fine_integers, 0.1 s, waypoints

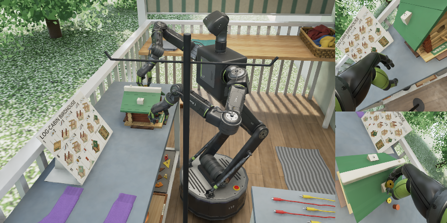R 429 -174 197, -2 3 -100, 100 6 -2, 19, tips 13 30 124, 23 63 125, 6 65 125, -10 43 56, -22 42 51. L 463 132 131, 3 3 -100, -84 54 -1, 37, tips 15 -21 124, 24 -73 125, 7 -73 125, -10 -40 66, -21 -39 60. Base. Camera 881 1273 942, -32 -79 -53, -92 39 -3
42943,-17409,19695,-21282,-22655,-98,1903,1344,2983,12385,2325,6313,12548,559,6459,12507,-1005,4308,5590,-2194,4197,5104,46315,13160,13102,-14818,27294,200,3714,1543,-2105,12386,2381,-7313,12516,654,-7326,12496,-1018,-4035,6620,-2116,-3885,5955,0,0,0

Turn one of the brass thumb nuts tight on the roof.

42806,-17383,19604,-27835,-14116,93,523,1677,4766,11805,2184,5358,12251,592,5471,12109,-1017,4335,5571,-2121,4074,5220,46265,13208,13098,-14844,27404,140,3770,1543,-2114,12387,2378,-7328,12511,656,-7328,12492,-1029,-4044,6543,-2078,-3878,5961,-33,-80,3
